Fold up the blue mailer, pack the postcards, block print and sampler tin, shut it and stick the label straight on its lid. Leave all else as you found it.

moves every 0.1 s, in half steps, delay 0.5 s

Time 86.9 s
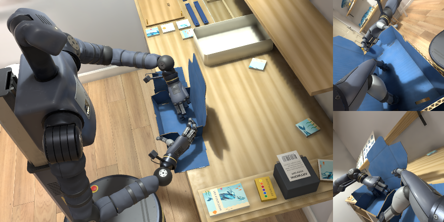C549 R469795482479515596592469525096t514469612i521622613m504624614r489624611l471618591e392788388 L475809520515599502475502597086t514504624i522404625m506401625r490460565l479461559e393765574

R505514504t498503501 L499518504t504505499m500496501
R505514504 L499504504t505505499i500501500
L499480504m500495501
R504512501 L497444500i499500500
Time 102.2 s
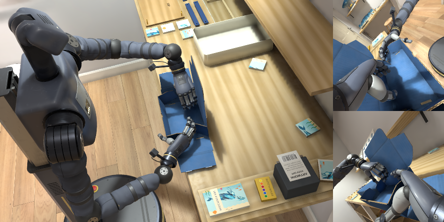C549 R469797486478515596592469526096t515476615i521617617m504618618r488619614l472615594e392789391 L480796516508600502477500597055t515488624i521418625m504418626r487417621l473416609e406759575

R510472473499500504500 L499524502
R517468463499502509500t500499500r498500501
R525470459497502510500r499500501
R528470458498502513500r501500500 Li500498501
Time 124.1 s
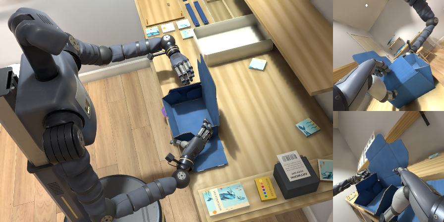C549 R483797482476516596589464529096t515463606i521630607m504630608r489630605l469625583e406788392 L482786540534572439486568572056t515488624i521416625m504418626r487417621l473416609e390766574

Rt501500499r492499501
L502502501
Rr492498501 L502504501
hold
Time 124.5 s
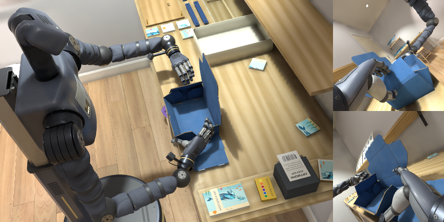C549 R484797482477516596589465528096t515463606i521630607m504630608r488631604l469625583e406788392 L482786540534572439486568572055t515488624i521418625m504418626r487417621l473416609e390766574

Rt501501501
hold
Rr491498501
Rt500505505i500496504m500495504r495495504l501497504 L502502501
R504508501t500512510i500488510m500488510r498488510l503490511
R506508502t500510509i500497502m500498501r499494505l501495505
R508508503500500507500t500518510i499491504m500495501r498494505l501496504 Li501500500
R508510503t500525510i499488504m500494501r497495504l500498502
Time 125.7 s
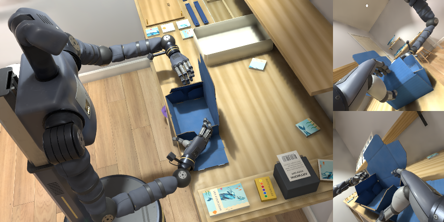C549 R485797482477515596590465528096t516472614i521623613m504624614r491624610l471618591e407788393 L482786540534572439486568572055t515488624i521419625m504418626r487417621l473416609e390766574

R507508500499500509500t499500499i500499501m499498502r494494504l500497503 L503502500i500499500
R508508499t500504502i500496503m499497503r494494504l500496503
Rt500507503i500496503m499496503r494494504
R506510499t500508503i500496502m499496502r494494504l500498502
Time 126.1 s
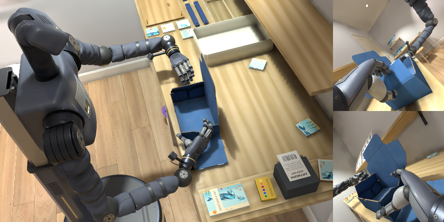C549 R486797482476516596590465528096t516487621i521614617m505619615r493622612l472616593e408788393 L482786540534572439486568572055t515488624i521419625m504418626r487417621l473416609e390766574

Rt501510503i500495502m499496502r494494504l500498502
Rt501507502i500497502 Li499499501
Rt501501500i500500501r494494503l500498501
Rt500497499m498499501r494493504l500498501 Li499499500
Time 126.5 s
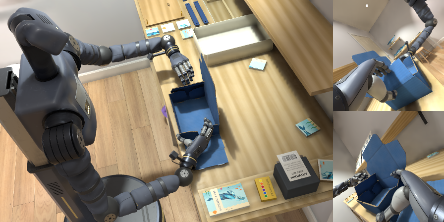C549 R487797483476515596590467528096t515484619i521614618m505617618r494619615l472612597e409788393 L482786540534572439486568572055t515488624i521418625m504418626r487417621l473416609e390766574

Rr494493504l500498501
Rt500497499i500501499m498499501r494493504l500498501
Rt500498499
Rt500497499i501502500r494493503l500499501 L507502500i501500500
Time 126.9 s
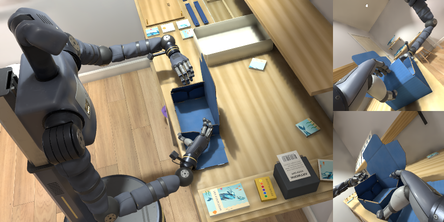C549 R487797483476515596590466528096t515490622i520609621m506614619r494617616l472610599e409788393 L482786540534572439486568572055t515488624i521418626m504418626r487417621l473416609e390766574

L520504502503504500500
Rt500498500i500501500m499500501 L530504502506508499500
L530506497508506499500
Rt500499500 L521506491512502497500
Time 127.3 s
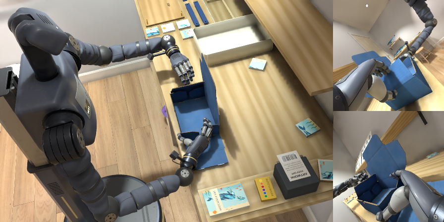C549 R487797483476515596590466528096t515485620i520611620m506613620r494616617l472607600e409788393 L482786540534572439486568572055t515488624i520418626m504418626r487417621l473416609e390766574

L513508485518500496500
Ri500501500m498500500 L508508481521500495500e496492509
L508510481521498495500
L508512481521498495500
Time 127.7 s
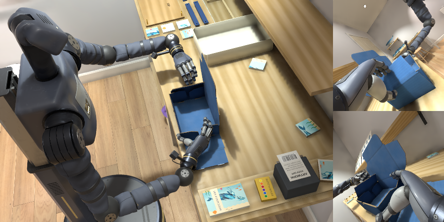C549 R487797483476515596590466528096t515482619i521613620m506614621r494615617l472606601e409788393 L487787540532573439489566574055t515488624i521418626m504418626r487417621l473416609e395765573

L507514483522498496500i499499500
L506512485522496496500
L505512486522496496500
L503512490522494496500
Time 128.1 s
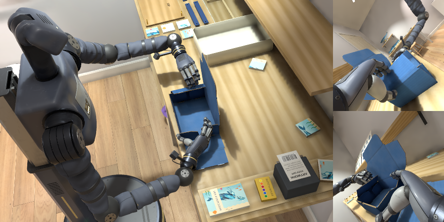C549 R487797483476515596590466528096t515481619i521613620m506614621r494615617l472606601e409788393 L489788538534579449491556582055t515488624i521419625m504418626r487417621l473416609e397764574

L504512491522494496500
L503514490521494498500
L504514491521494498500i501501500
Rt500499500 L503514492521494498500t500500501
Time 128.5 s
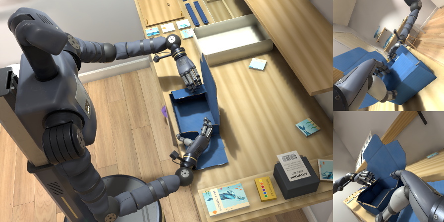C549 R487797483476515596590466528096t515481619i521614620m506614621r494615617l472606601e409788393 L490791535538585464491542590055t515488624i520418625m504418626r487417621l473416609e396763575

L504512495518496498500t500499501
Ri500502498m498503498r494497501l500503498 L502512497514498498500
Rt500497497i500504497m498504497r494503497l500509493
L503506500502498501500
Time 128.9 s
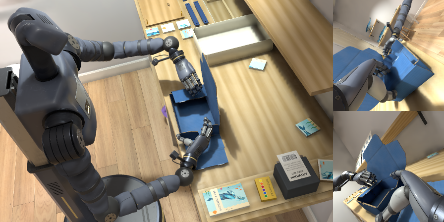C549 R487797483476515596590466528096t515481619i521614620m506614621r494615617l472606601e409788393 L490793533541589480488527595056t515489624i520417625m504418626r487417621l473416609e394762577

Rt500497498 L503504500
Rt500498499r494501500
Rr493500500
Rr492500500
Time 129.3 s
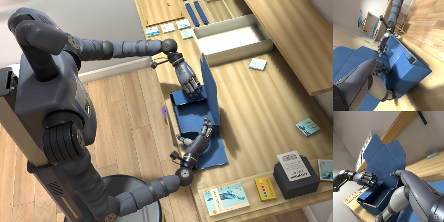C549 R487797483476515596590466528096t515480619i521614619m505615620r494616617l472608600e409788393 L491795532543590492486516598056t515489625i521418625m504418626r487417621l473416609e394761578

Rr491500500
R503502500500500500500m499500500r490500501 Li500502500
Rr490500501 L503502500
Rr491499501
Rr491498501
Rr491498501
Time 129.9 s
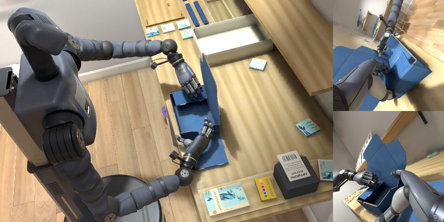C549 R487797483476515596590467528096t515476616i521618617m505618618r493619614l472615594e409788393 L491795532543590492485516598056t515488625i521417625m504418626r487417621l473416609e394761578

R504510501t500503502i500497502m500497502r496496503l500498502 L503508500504500498500t500501500i500509500m500509500r500508501l500509500
R504512501t500508504i500496502m500498501r498496502 L504518498510500497500i500512500m500512500r500512501l500513500
R506514499t500521507i500489504m500494501r498497502l500498502 L503526500512498497500i500512500m500513500r500512500l500512500
R507514500t501532507i500484505m500491502r497498501 L505528504511496498500i500509500m500513500r500513500l500512500
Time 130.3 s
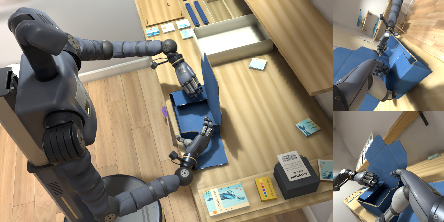C549 R487796483476516596589465528096t515476616i521618617m504618618r490620614l472615594e409788393 L491795532543590492485516598056t515488625i521418625m504418626r487417621l473416609e394761578

R506514502t500524505i500489504m499494502r496494504l500496503 L505526504509496501500t501493499i500502499m500500499r500503500l500501500
R506512502m499497501l500496503 L506522505509496501500
Rt500512502i500494503m499494504r495485507l500491506 L506520505509496501500t501489499i500503499m500500499r500502500l500501500
Rt499505502i500498502m499495504r495484507 L505520504508496503500i500506500
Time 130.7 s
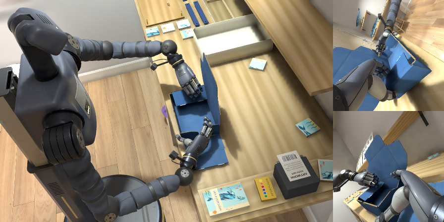C549 R487796483476516596589464528096t515479618i521615618m504616619r490618615l472614595e409788394 L491796532544590495485513598051t515490625i521422626m504426626r487424622l473424609e394761578

Rt499501501i500501501m499497503l500494504 L503520502506498499500i500507500m500504500
Rt499498500i500504500m499500501 L503520502504500491500t501491499i500506499m500503499r500503500l500503500
Rt499498500i500504499m499502500 L502520504503500485500t501489499i500505499m500504500r500503500l500503500
Rt499497499i500504499 L501516506503500482500t501488498i500505499l500503500
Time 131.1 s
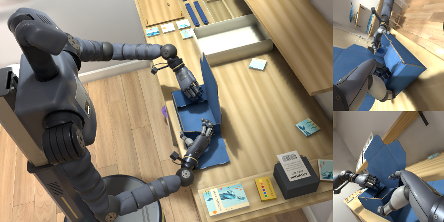C549 R487797483476516596589464528092t516499624i521601623m505609621r493620615l472610598e410788394 L491801533544590503482506598042t515487624i521428625m504431625r487432622l472430609e394762577

Rt500503501i500499501m499495501r495485504l500496502 L500514503503500482500t501488499i500505500m500504500r500502500l500503500
Ri500495501r495481504l500493503 L500512503502500484500t501488498i500506499m500504499r500503500l500503500
Rl500494503 L500510503502500484500t502487498i500506499m500504499r500503500l500503500
Rt499504501i500499500 L503508502502500484500t502486497i500507498m500504499r500504500l500503500
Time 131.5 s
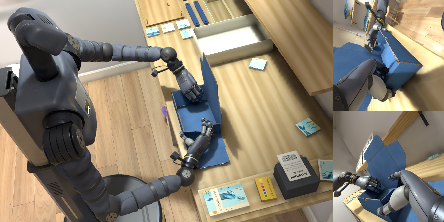C549 R488797483476515596589464528094t516494624i521601625m505605625r493614618l472604603e410788395 L492805534546588508481501598032t515482624i521434624m504435624r487436622l472434609e393763577

Rt500503501r495487503 L503506502503500482500t503486497m500504500
L503502502503500482500t503485497i499506499m500504500r500503500l501503500
Rt500503501 L503498502502500484500t503484496i499507498m500504499
L504496501502502484500t503484496i500508498m500505498r500503500l500503500
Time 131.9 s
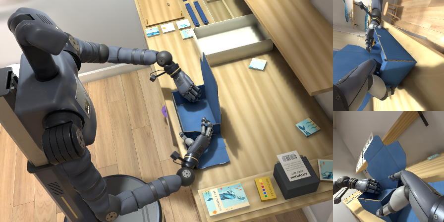C549 R488797483476515596589463528095t516492624i521601626m505602626r493610618l472600604e410788395 L492807535557581510481502598021t514476624i521439624m504440624r487440622l472438609e387764577

L503494500502502487500t502483495i500508498m500507498r500503500l500503500
L504492498500500493500t501482494r500503500l500503500
Lt500480493m501506498r500503499l500503500
L504492498t498485496i500503500m501505499r500504499l500503500
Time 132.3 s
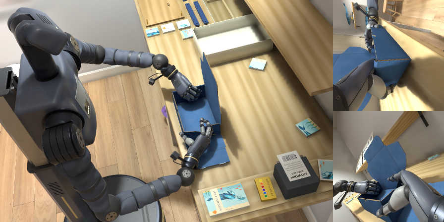C549 R488796483476516596589463528092t515490624i521595627m505600626r493607619l472599605e410788395 L492807537567573512480501598012t514471623i521444623m504444624r487444622l472442609e382765577

Lt498490498i500500501m500504499
Lt497494499i500499501m500503499r501503499
Lt497495499i500497501m500502499
Lt496497499i500498500
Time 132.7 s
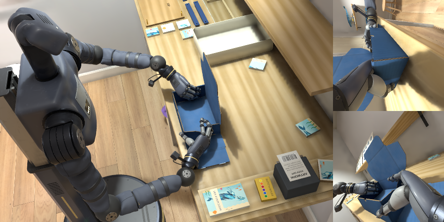C549 R488797483476515596589463528093t515490624i521595627m505600626r493607619l472599605e410788395 L492806537572568513481501598005t517468623i521448623m504448624r487447622l472445609e380765577

Lt497498499m500501499r500502499l501501500
Li500499500
Lt499498500m500501500
L502500501t499498500i500499501m500500501
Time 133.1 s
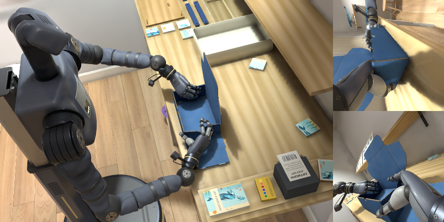C549 R488796483476515596589463528093t515490624i521595627m505600626r493607619l472599605e410788395 L492805537572568513481502598006t517469624i521448624m504448624r487448622l472448610e380765577

hold
Lt500499499i500499500r500501499
hold
Li500499500
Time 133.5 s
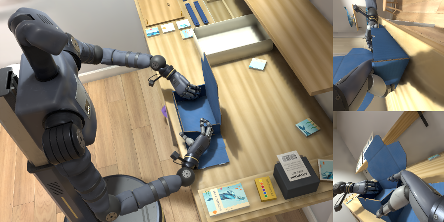C549 R488796483476515596589463528093t515490624i521595627m505600626r493607619l472599605e410788395 L493805537573567513481502598009t515471624i521446624m504448624r487448622l473448610e380765577

R499512502t500503501i500505498m499501499r496490502 L500500503t500499500
R502500504499504509500t498498499i501512496m499507497r496495501l500503498 L506498505m500500499r500501500
R505486506497506510500t501489495i500516493m499514494r496507497l499512492 L511496508t500501500m500499500r500499500l500499500
R506478502499506509500t505483491i500524488m499517492r497512495l499516490 Lt500502500i500498500m500498500r500498500l500497500
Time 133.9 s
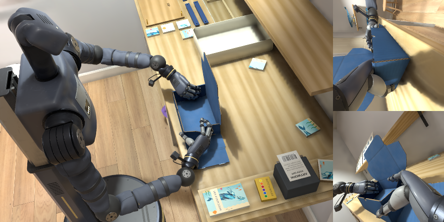C549 R488796483476515596589463528093t515490624i521595627m505600626r493607619l472599605e410788395 L493805537573567513481502598011t515472625i521445625m504447626r487448622l473448610e380765577

R505476494t504484490m499515492r497512495l499514489 Lt500502500i500497500m500498500r500497500l500496500
R500478483499502504500t498491494i500511493r498511494l501509492 L498500499
R498482472498500506500t496498497r499506497
R496486465499496504500l501502499
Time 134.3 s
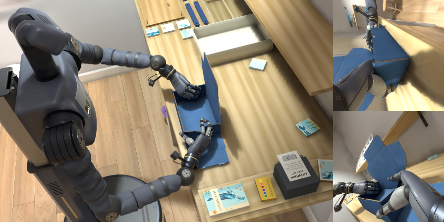C549 R489796483477515596589464527095t515489623i521597627m505602625r492606619l471599605e410788394 L493805537573567513481502598012t515472624i521444625m504446626r487447622l473448610e380765577

R497486463498496503500t499500500r500501500l500501500 Lt500499499m500500499
R498492476 Li500501499
hold
hold
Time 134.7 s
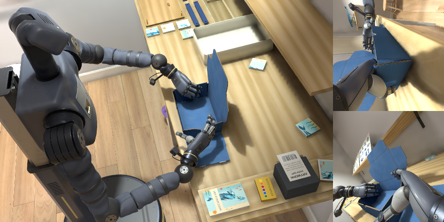C549 R490791482480516597592468524096t518471614i521621615m504621616r488619613l471616593e409788390 L494804538573567513481502598020t515476625i521440625m504443626r487445622l473445610e381765577

Lt500495500i500499500r501495499l499493500
Lt500487498i500503499m500503499r501502499l499499500
Lt501480496i500508498m500505498
R498498499 Lt501480495i499510497m500506497
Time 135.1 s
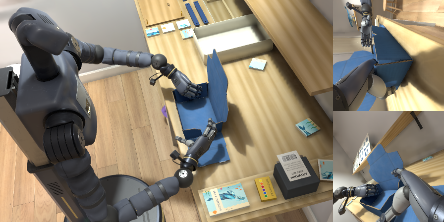C549 R489789475478517596592471527096t515471614i521622614m504622615r488623611l471618591e409786383 L494804538573567513481502598021t515477624i521440625m504442626r487444622l473444610e381765577

R497496498 L498500499t501491498i499504499m500504499
R497498498 Lt501496499i500502500m500504499l500503500
L498498499t501499500i500500501m500503500
Lt501500500
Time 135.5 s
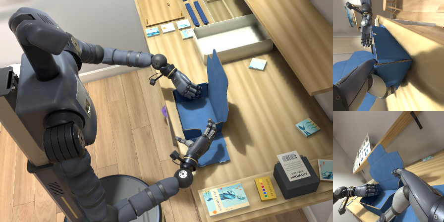C549 R489789475477517596592471527096t515471613i521622614m504622615r488623611l472618592e409786383 L494804538573567513481502598019t516475624i521439625m504442625r487442622l472441610e381765577

Lt501500500i500499500m501502499
Lt501500500
hold
Lt500499500m500502499
